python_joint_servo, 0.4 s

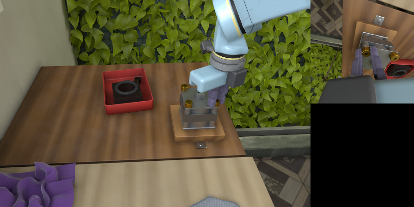R joints -15 49 -69 115 37 69 143, 444 -232 106, 0 1 -100, 90 44 1, 15. Torso joints 461. Camera 618 214 463, -5 -77 -63, -100 6 1
arm.servo_j([-0.263, 0.853, -1.204, 2.010, 0.645, 1.203, 2.487])
arm.gripper.move(0.015)
torso.move(0.461)

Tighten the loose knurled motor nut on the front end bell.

arm.servo_j([-0.204, 0.786, -1.103, 2.001, 0.595, 1.112, 2.201])
arm.gripper.move(0.026)
